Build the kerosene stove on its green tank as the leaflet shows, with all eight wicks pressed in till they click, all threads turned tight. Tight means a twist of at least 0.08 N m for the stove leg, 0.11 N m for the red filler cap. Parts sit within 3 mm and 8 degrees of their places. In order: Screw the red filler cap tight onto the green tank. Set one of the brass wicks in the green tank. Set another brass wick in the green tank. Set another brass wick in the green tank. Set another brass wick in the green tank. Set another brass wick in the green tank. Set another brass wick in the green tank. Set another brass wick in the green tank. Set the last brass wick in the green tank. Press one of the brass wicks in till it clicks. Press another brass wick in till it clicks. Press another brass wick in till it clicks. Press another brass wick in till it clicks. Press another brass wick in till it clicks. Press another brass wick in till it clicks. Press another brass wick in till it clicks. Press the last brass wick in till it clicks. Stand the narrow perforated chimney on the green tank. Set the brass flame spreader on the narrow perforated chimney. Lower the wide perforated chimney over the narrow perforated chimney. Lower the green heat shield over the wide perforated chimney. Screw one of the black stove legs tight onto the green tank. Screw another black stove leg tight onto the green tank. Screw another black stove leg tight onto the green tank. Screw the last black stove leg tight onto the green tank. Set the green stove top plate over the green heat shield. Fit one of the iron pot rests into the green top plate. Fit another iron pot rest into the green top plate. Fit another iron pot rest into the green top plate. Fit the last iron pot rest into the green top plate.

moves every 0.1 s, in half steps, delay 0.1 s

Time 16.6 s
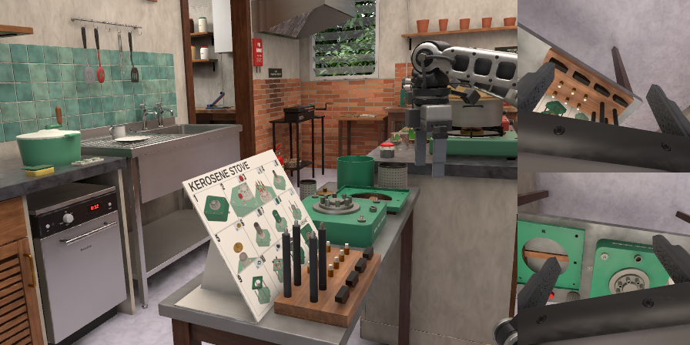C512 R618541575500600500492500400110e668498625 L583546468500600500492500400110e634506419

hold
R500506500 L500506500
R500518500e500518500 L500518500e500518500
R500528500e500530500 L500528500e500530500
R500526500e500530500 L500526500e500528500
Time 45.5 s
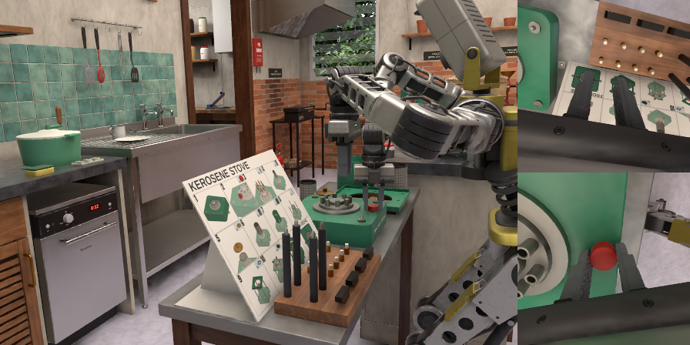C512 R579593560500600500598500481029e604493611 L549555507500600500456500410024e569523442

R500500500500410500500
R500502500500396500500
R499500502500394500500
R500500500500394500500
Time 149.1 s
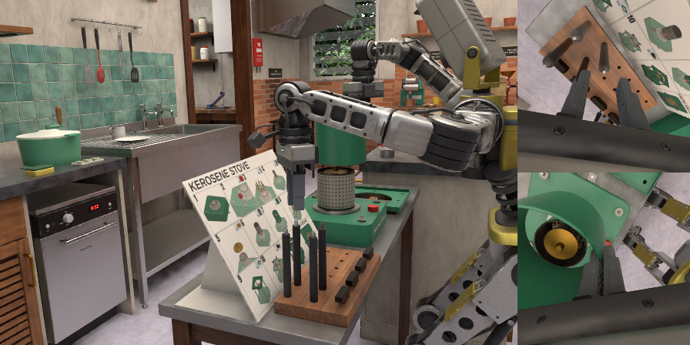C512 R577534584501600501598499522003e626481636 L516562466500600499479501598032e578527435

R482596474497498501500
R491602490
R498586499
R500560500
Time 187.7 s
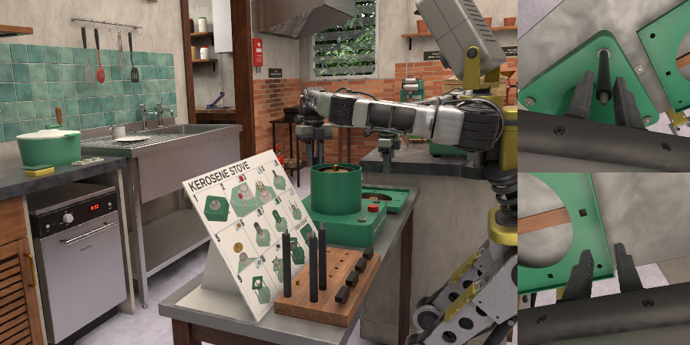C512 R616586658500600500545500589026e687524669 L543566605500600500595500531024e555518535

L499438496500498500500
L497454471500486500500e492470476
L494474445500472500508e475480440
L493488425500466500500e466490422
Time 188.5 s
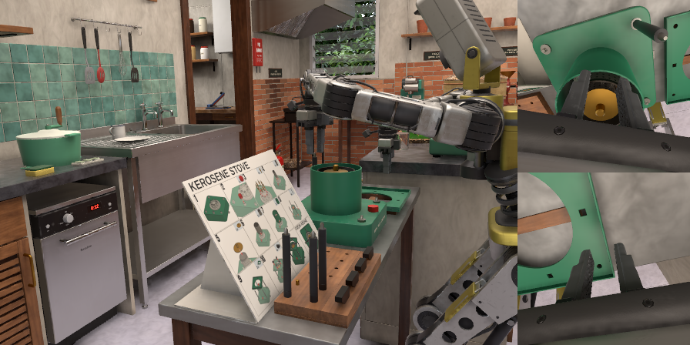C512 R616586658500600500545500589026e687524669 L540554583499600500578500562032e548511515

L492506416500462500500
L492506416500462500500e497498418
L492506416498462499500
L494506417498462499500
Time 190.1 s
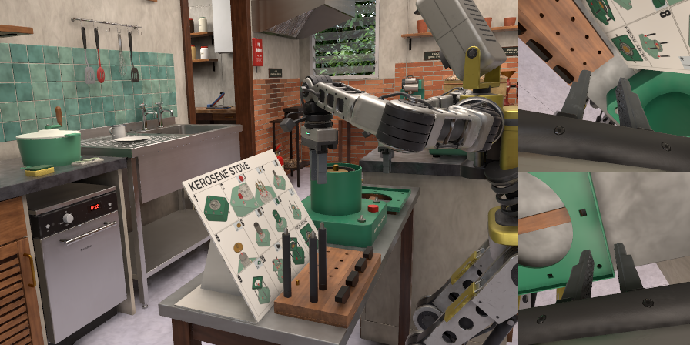C512 R616586658500600500545500589026e687524669 L533559509500600500473500596032e564521447

L491506418498462499500
L492506416500462500500
L492506416500464500500
L492508416500464500500
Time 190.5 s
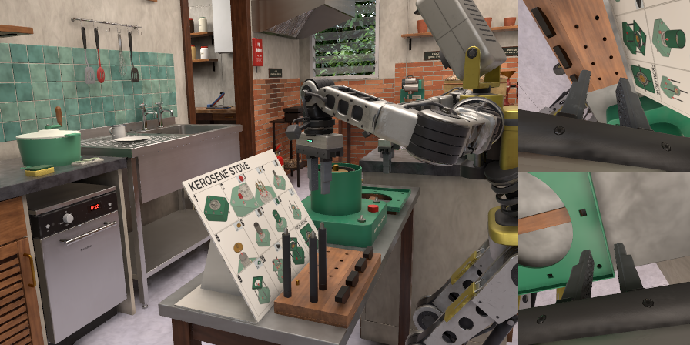C512 R616586658500600500545500589026e687524669 L531561492500600500449500586032e574525437

L491510418500462500500
L494510417498462499500
L493512419498462499500
L493520425499464502500
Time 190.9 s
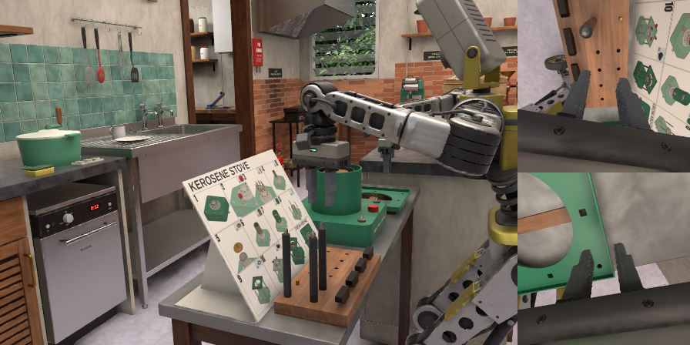C512 R616586658500600500545500589026e687524669 L530563472501600500424500565032e584528431

L492530438499470502500e532514488
L496548463498482499500e522512493
L498564489e514510497
L500564500
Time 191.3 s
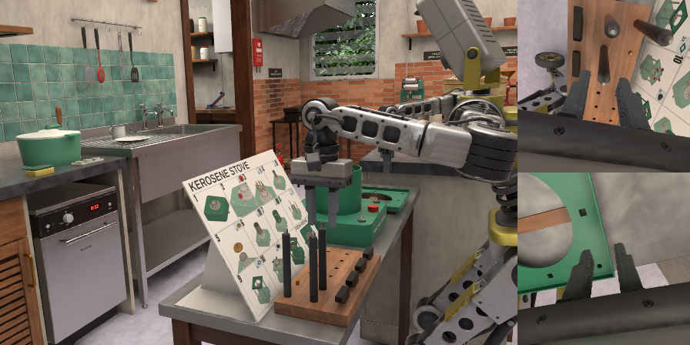C512 R616586658500600500545500589026e687525669 L528572460500600500413500550032e591531428

L501550503
L500528500
L500508500
hold
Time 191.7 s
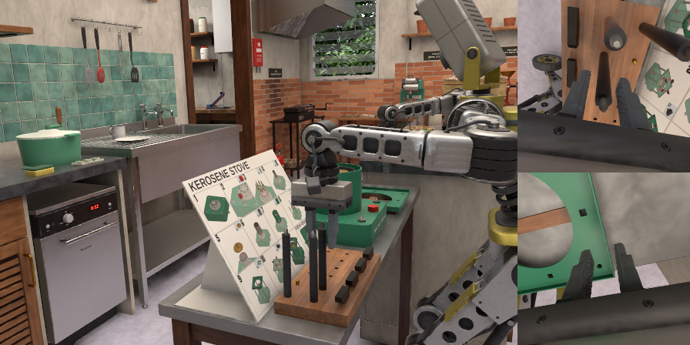C512 R616586658500600500545500589026e687525669 L528581461500600500414500550032e592531428

hold
L500500500500500500468
hold
hold
hold
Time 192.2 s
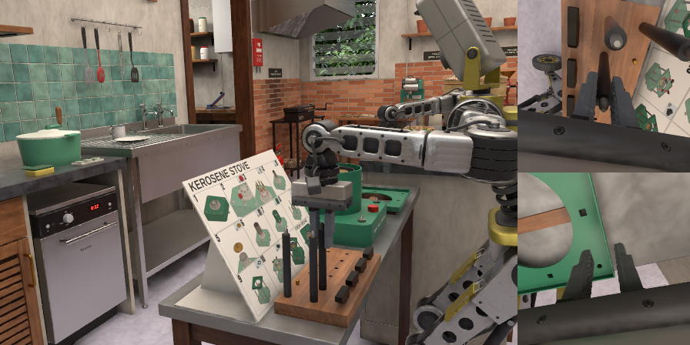C512 R616586658500600500545500589026e687525669 L528581461500600500414500550015e592531428

L500498500
L500484500
L501468504500498500500
L509458522500484500500
L519454541500470500500
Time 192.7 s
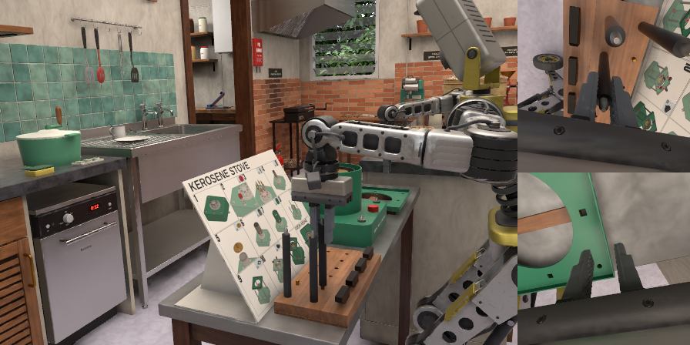C512 R616586658500600500545500589026e687525669 L529577461500600500413500550015e592531428

L527462556500464500500
L531474566500464500500
L535482570500462500500
L534486572502462501500
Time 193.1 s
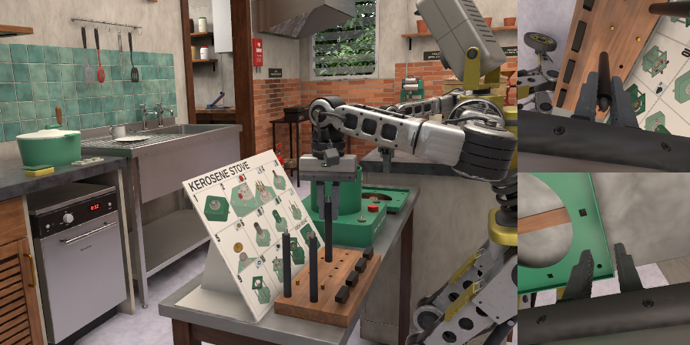C512 R616586658500600500545500589026e687524669 L533570470500600499405500530015e589530429

L534490572503462499500
L534490572501462498500
L534492572500462500500
L534494572500462500500
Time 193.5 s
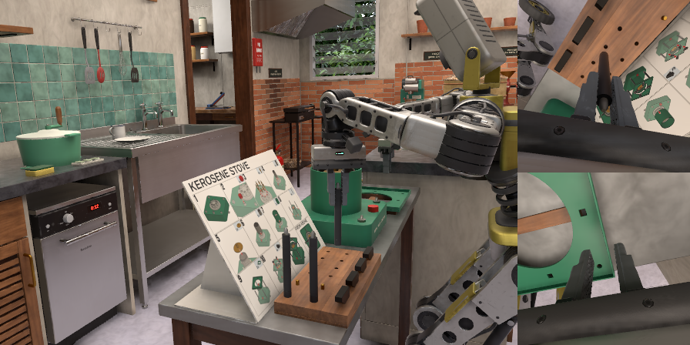C512 R616586658500600500545500589026e687524669 L542566488500600500400500498015e583528432

L534494572501460498500
L534492572503460499500e456478533
L534492572502462501500e457470538
L536494572500462500500e450474546
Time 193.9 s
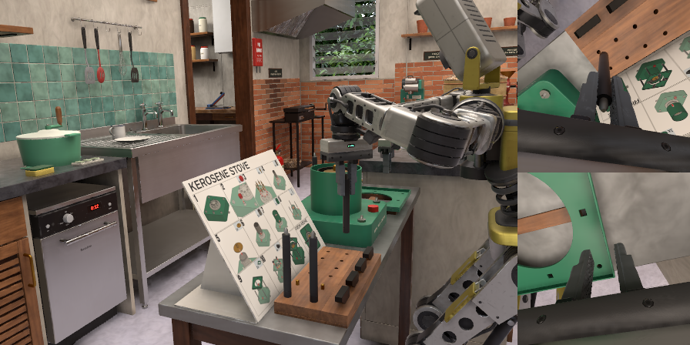C512 R616586658500600500545500589026e687524669 L549565504500600500405500469015e573525438

L534492572500462500500e450476550
L534492572503462499500
L534492572500462500500
L534494572500462500500
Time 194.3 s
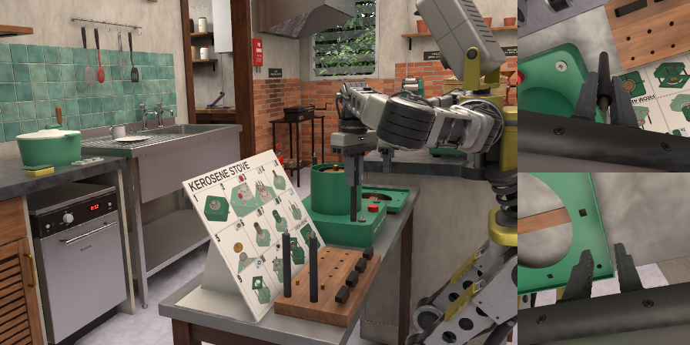C512 R616586658500600500545500589026e687525669 L557563520500600500418500443015e563519449

L534494572503460499500
L534492572503460499500
L534492572500462500500
L533494573500462500500
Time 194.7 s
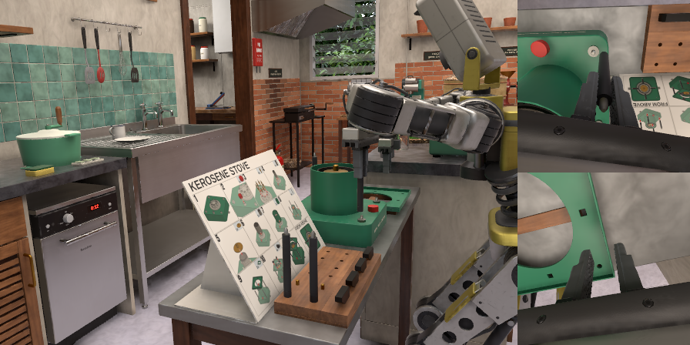C512 R616586658500600500545500589026e687525669 L565562536500600500438500422015e553513465

L534494572500462500500
L534492572502462501500e487468583
L534492572502462501500e494466581
L534494572500462500500
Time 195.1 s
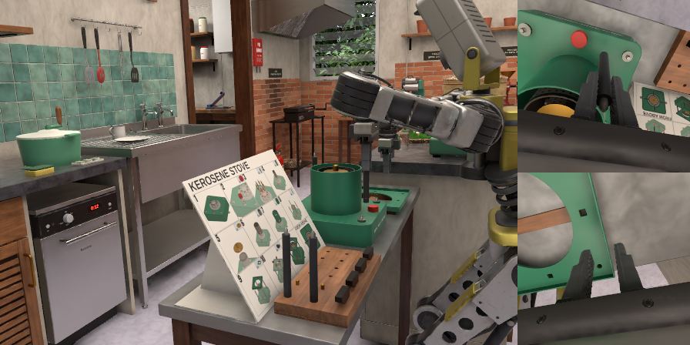C512 R616586658500600500545500589026e687524669 L571561550500600499459499409015e549506484

L534496572501462498500
L534496572503462499500
L536496572502462501500
L535500570500462500500
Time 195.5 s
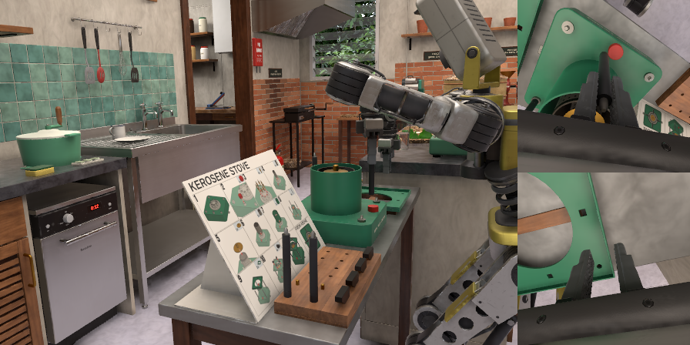C512 R616586658500600500545500589026e687524669 L580560568500600500491500400015e549501503

L530508564500464500500
L525514556502470501500e522490559
L516518533502482501500
L505516510502486501500
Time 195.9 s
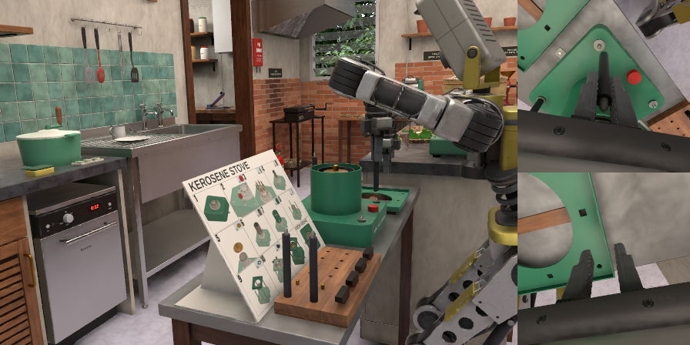C512 R616586658500600500545500589026e687524669 L587561582500600499518499402015e554498519

L500510500500454500500
L500502500500422500500
L500498500500444500500
L500498500500480500500
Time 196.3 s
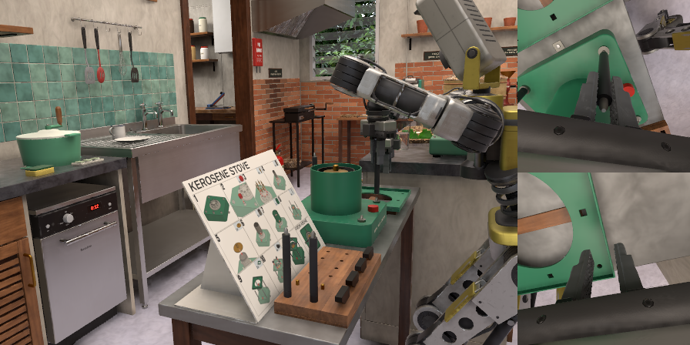C512 R616586658500600500545500589026e687524669 L588563584500600500550500413015e555497521

hold
L500500500
L501502498
L501508498
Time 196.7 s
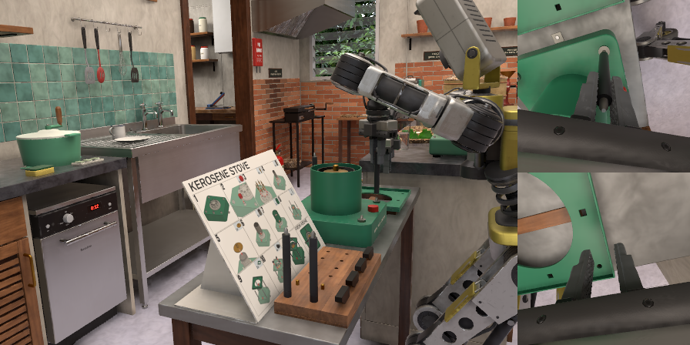C512 R616586658500600500545500589026e687524669 L588563584500600500558500418015e555496521

L500516500
L500516500
L500512500500508500500
L500508500500544500500
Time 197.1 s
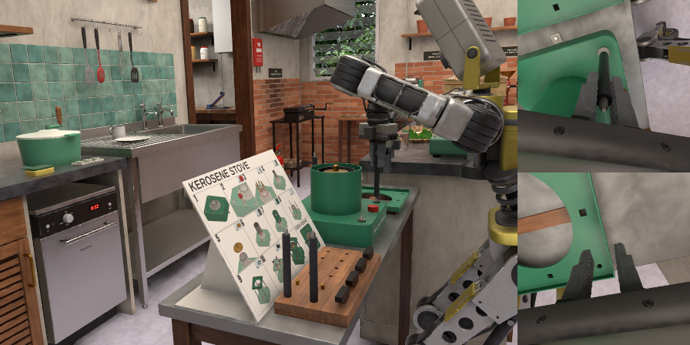C512 R616586658500600500545500589026e687524669 L588566584500600500557500418015e555498521

L501504498500584500500e492518499
L501502498500602500500
L500502500500606500500
L500502500498606499500e491522501
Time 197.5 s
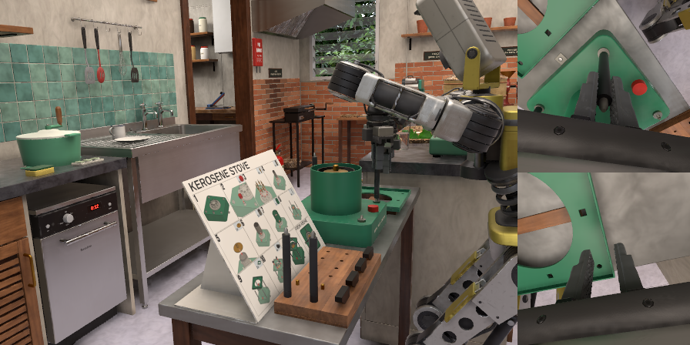C512 R616586658500600500545500589026e687524669 L588567584500600500508500400015e553502521

L502502501499604497500
L500502500500604500500
L498502499500606500500e494518500
L498502499500606500500
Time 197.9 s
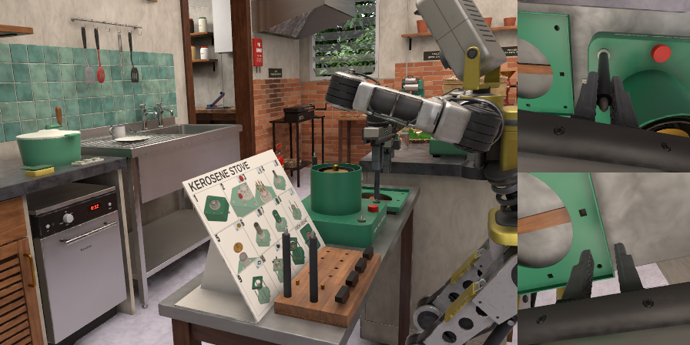C512 R616586658500600500545500589026e687524669 L588568584500600500434500425015e551507522

L500502500500606500500
L500502500500606500500
L501504498500606500500e496516501
L501504498500604500500
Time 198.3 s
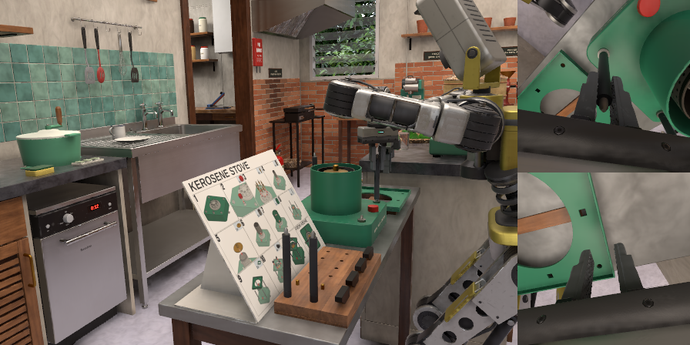C512 R616586658500600500545500589026e687524669 L588568584500600500401500486015e550512522

L501504498500604500500
L499504497500606500500
L498504499500606500500e498512499
L498504499500606500500
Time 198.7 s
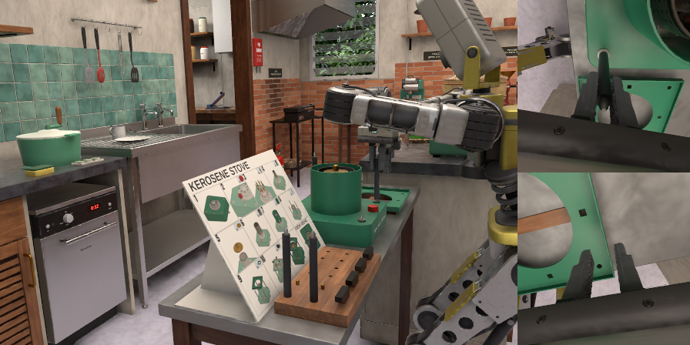C512 R616586658500600500545500589026e687524669 L588568584500600500428500569015e549515522

L498504499500606500500
L498504499500606500500
L498504499500606500500e499510502
L498504499500606500500
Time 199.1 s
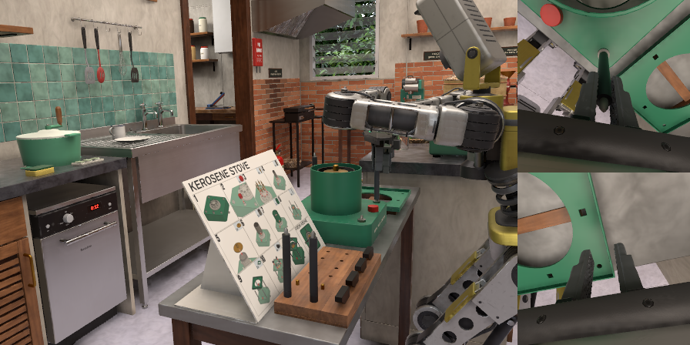C512 R616586658500600500545500589026e687524669 L588568584500600500500500600015e549518523

L498504499500606500500
L498504499500606500500
L498504499500606500500
L500504500500604500500e499510502
